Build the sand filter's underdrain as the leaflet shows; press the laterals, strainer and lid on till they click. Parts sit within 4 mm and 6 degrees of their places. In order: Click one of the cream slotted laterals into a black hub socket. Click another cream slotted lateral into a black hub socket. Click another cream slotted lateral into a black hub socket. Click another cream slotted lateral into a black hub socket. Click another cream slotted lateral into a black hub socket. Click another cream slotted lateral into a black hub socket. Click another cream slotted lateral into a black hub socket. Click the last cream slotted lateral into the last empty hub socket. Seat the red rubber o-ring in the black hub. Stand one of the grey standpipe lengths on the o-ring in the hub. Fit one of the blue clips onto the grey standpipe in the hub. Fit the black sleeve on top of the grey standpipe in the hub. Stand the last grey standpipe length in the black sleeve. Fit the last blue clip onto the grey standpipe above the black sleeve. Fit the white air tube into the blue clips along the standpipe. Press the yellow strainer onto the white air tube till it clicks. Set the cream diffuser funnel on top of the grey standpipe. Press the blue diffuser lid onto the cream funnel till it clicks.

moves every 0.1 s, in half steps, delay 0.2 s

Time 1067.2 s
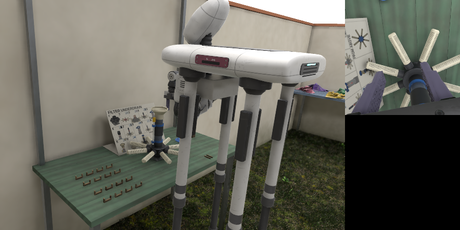C517 R507627680500600500577500436044e577570623

R548590592501548498500e475546524
R548590592503548500500e474552522
R547592591502546501500e465554526
R546592588500544500500e454552527
R541594581501540498500e447554526
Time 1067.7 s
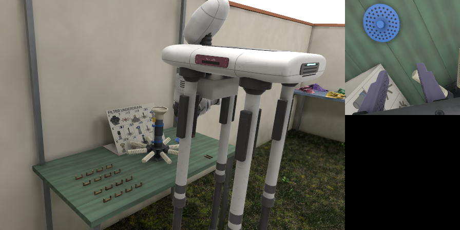C517 R520651704500600499543499410044e570584629

R530596561503532500500e452554523
R519594539503522500500e460552514
R509572520
R502546510
R499526502
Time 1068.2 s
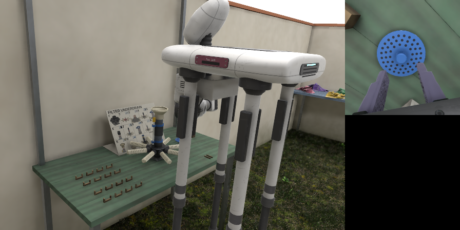C517 R528676717501600500519500402044e558597634

hold
R500500500500502500500
hold
R499500502500500500500
hold
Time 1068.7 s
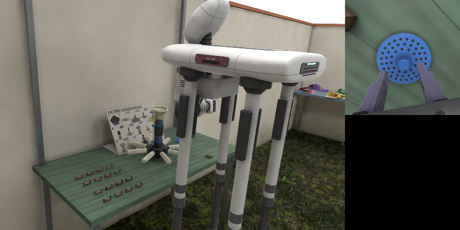C517 R528678717501600500518500402044e557599634

R500502500
R500512497
R500524497
R500536497
R500542497
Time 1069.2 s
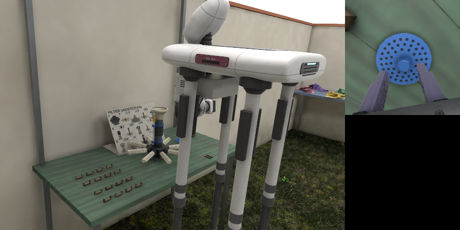C517 R528680717501600500519500402044e557600634

R498536499
R500528500500500500467
R502514501
R500506500
hold
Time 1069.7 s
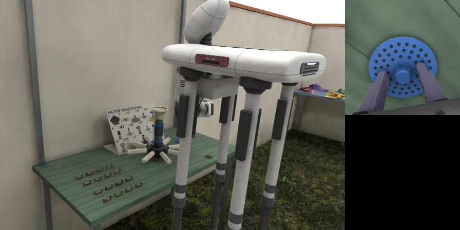C517 R528688717501600500519500402034e554605634

hold
hold
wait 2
R500482500
R500458500e517470498
R500424497e527452499
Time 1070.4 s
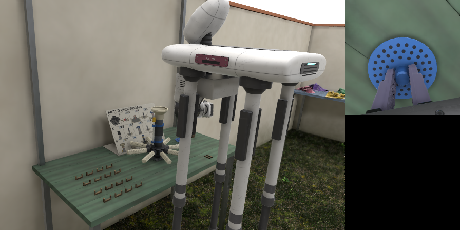C517 R528687717501600500519500402021e555605634

R496398492500502500500e533442498
R490380481500506500500e540436489
R480376468500508500500e543432483
R473380451500512500500e544434482
R464388436499516502500e540436476
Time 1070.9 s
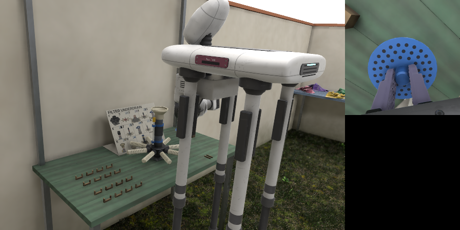C517 R525657712501600501514501401021e564589632

R459396424497518500500e539442475
R453402416497520500500e530444476
R451402415499522502500e524440478
R451410412497522500500e519448477
R451406412497522500500e512446479
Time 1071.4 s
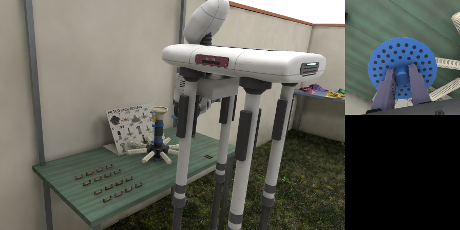C517 R513630691501600501496501400021e574573625

R451408412499522502500e509448479
R450406414499522502500e503444481
R451406415497522500500e496442483
R451406415497522500500e491440482
R451410415499522502500e488442483
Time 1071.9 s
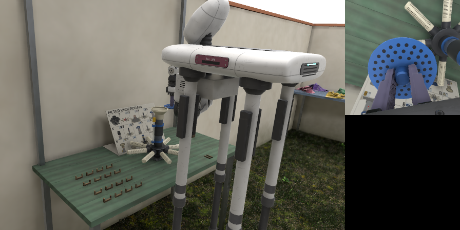C517 R500605668501600501476501403021e576558620

R456430422499520502500e488460490
R461456431499516502500e491494505
R469500450499512502500e494516513
R479536466497510500500e499520510
R488548483e502518507
